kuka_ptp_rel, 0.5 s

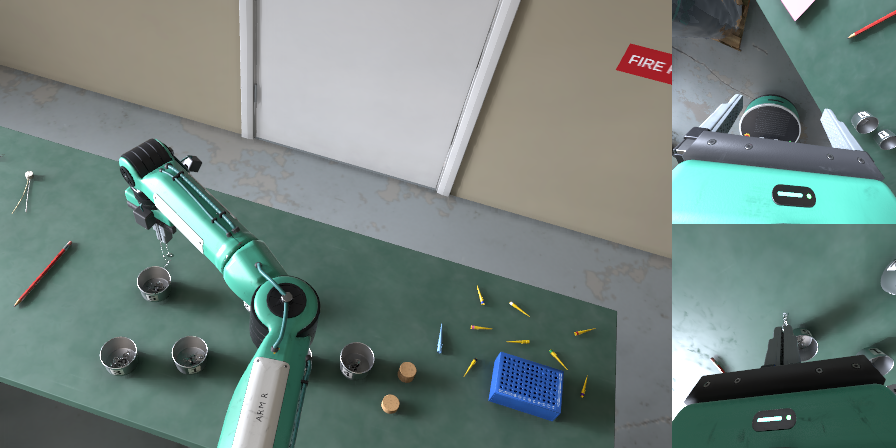R joints 91 41 -89 58 87 -92 -103, 753 -420 99, 2 -4 -100, -87 -49 0, 2. L joints 93 12 -77 72 88 -104 62, 664 8 192, 0 0 -100, 2 -100 0, 110. Torso joints 529. Camera -33 -263 1138, 51 -36 -78, -47 -88 10

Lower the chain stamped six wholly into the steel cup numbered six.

R: PTP_REL {A1 6.60, A2 1.12, A3 2.37, A4 7.52, A5 3.44, A6 -7.66, A7 6.80}
R: GRIP(0.0)
